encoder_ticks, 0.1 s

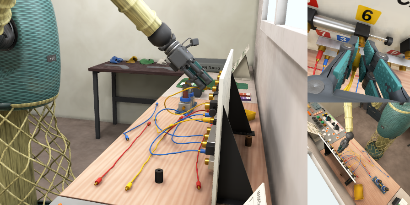R joints 129 17 39 106 59 40 -77, 874 -31 299, 72 5 -69, 7 -100 0, 13. Torso joints 711. Camera 1089 -1113 527, -34 90 -27, 94 35 0
3510,2245,2489,3251,2720,2502,1176,13,711

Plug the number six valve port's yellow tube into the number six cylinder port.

3507,2240,2488,3239,2726,2495,1169,0,711
